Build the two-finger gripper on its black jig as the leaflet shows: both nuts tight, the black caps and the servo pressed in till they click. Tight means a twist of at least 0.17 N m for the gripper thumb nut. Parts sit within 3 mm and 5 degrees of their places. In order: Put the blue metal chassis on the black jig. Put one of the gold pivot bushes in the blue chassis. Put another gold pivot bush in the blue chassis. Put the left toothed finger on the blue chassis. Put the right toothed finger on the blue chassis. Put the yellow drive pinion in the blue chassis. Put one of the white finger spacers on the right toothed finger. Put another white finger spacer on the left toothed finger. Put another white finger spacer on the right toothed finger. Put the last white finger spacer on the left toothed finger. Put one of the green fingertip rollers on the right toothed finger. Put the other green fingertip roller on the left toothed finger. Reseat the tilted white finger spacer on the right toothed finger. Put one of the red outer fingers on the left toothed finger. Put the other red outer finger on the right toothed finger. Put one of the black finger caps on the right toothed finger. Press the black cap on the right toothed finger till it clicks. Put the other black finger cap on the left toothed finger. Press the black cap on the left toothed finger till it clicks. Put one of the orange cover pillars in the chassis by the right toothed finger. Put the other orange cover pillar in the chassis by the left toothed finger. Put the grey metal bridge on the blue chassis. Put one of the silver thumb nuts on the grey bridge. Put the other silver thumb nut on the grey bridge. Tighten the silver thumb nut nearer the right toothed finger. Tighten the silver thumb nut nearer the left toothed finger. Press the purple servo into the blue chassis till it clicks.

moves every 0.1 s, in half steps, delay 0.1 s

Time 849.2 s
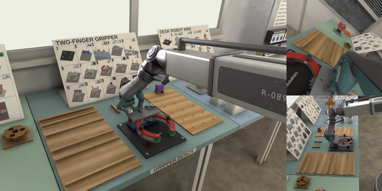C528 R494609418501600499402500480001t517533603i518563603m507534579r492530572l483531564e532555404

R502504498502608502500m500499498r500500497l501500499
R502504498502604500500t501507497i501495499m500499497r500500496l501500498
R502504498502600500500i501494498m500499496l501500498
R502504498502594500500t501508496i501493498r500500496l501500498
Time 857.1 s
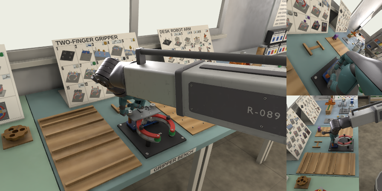C528 R493609418499600502578500562000t517533604i518563604m507533570r492529564l483531557e491555383

R500502502498608498500
R500502500498588498500
R500502500498544498500
hold
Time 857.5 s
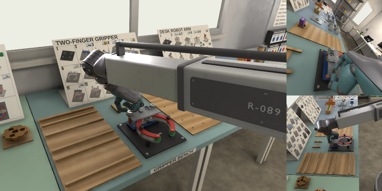C528 R493609418500600502600500499000t515533604i518563604m507533570r493529563l483531557e483556398

hold
R502498498498502500500t503510495i502490495
R502494498498494500500t501504498i501496498
R502496498500458500500t500499500i500501500r500500501l500500501
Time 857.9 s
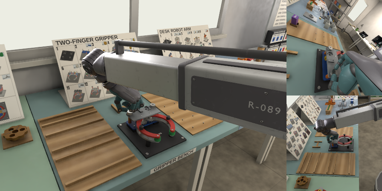C528 R493609418500600501600500498000t515533604i518563604m507533570r493529563l483531557e483555398

R502498498500420500500r500500501l500500501
R502498498500402500500t499498500i499502500m500500501
R502498500500396500500t501495501i499505501m500501508r500499505l500500502
R502498500500398500500t501494501i499505501m500501506r499499506l501499506
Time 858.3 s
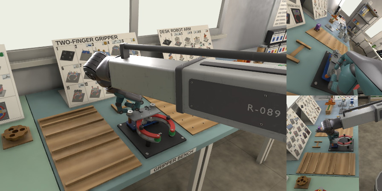C528 R493609418500600500584500555002t515532604i518564604m507533571r493529565l482531558e492555382

R504500499502398502500t502496500m500502510r499501509l500501510
R504500501502398502500m500502506r499502507
R504500501500396502500m499503505r499502505l500501505
R504498501500396502500m499501503l500501504
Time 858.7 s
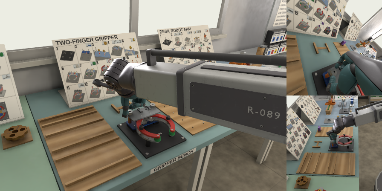C528 R493609418500600499521500598010t517527604i517569605m507535581r492530575l482531567e511554373

R504498501501398504500m500501503r500501502
R503498504501404504500
R503498506503406504500m500501502
R503500506500406502500m500500502
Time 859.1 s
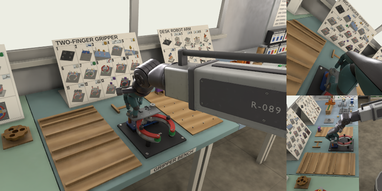C528 R494609417500600499447501585010t517527604i517569605m507536584r491531578l482532570e528554379

R503502506500406502500
R501504506499432504500m500500502
R501504504499472504500
R500504502
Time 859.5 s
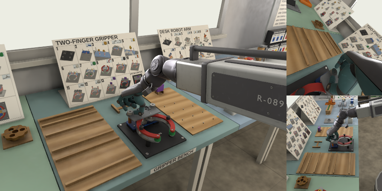C528 R494610418500600500410500543011t517527604i517569605m507536586r491531578l482532570e534555389

hold
hold
Rt500501500i500499500
Rt500504500i500496500
Rt500505500i501495500
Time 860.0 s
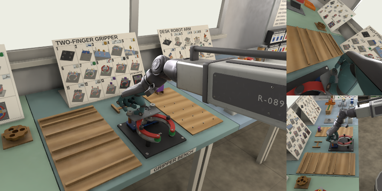C528 R494610418499600499410499543009t517528604i517568605m507536587r491531578l482532570e534555389

Ri501495499
R500500502500498500500i500500499
hold
R502500500t500502500
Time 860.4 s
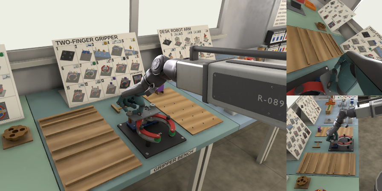C528 R494610418499600499409499542004t517532604i518566605m506536587r491531578l482532570e534555390

hold
Rt500503500
hold
Rt500499499i500498500
Rt501501498i501495498m500499498r500499498l501500499
Rt501502498m500499497r500499497
Rm500499497r500499496l501500498
Rt500503499m500499497
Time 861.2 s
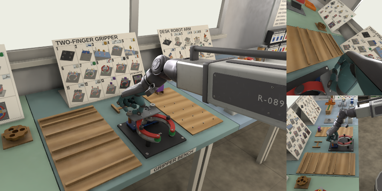C528 R494610418499600499409499542001t518534604i518565604m507535584r492531576l482532568e534555390

hold
hold
R500502502500528500500t500503498r500500498
R500502502500558500500i500497500
R498502500500566500500i500497500
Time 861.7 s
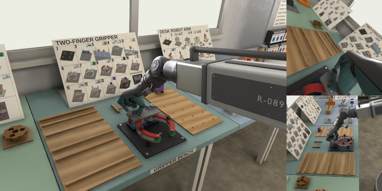C528 R494610418499600499420500560001t517533604i518564603m507534582r492531575l482532567e532555385

R498502500500566500500
R500504500500566500500t502506498i501496499m500500499l501500499
R500504500500562498500
R500504502502540498500t502508497i500495498m500500498r500499497
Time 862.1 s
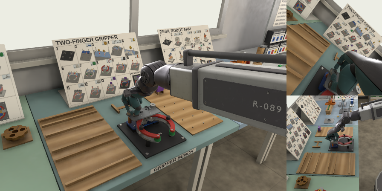C528 R494609418499600499458500591001t516533604i519563604m507534582r492531574l483532566e525555376

hold
Rt503509496i501493498l500500499
hold
R500504502500504500500t503511495i501492497m500499499r500500497l501500499
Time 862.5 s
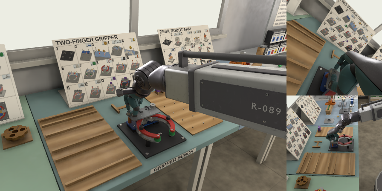C528 R494609418499600501464499593000t516533604i519563604m507534580r492530572l482531565e523555375

R500504500498524500500
R500506500498544500500t503512494i501491496m500499498
R500506500500554498500t505513493i502490495r500500498
R500504502500552498500
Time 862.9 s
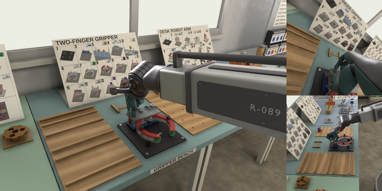C528 R493609418499600501491499600000t514534604i519563604m507533578r492530571l483531563e517555373

R500504502500532500500t506514493i501489495m500500499r500500497l501500499
R500504502500512500500t506515492i501489494m500500499
hold
Rt507516491i502487493m500500498r499500498
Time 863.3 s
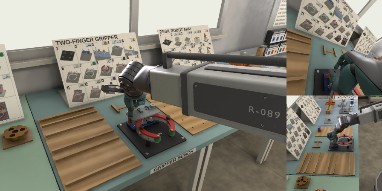C528 R493609418499600501505499600000t515534604i520563604m507533576r492530569l483531562e513555373

Rt505513494i501490495m500500499
Rt502504498i500497498r500500499
R500502500498494500500t499500500i499500500m500500501r501500500l500500501
R500502500498456500500t500499500i500501500l501500500
R502502502498418500500t500498500i500501500l501500500
R504502503500408500500t500498500i500502501
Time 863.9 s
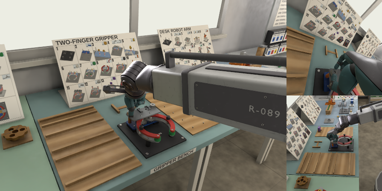C528 R493609418499600500481500598000t514533604i519564603m507533577r493530570l483531562e521555374

R504502503500410500500t500496500i500503501r499500500
R503502504500408502500t501495500i499506501m500501503r499500502l500500502
R501502506500406502500t502495500i498506501m500502506r499500504l499501506
R501500506500428502500i498504501m500502507r499500505
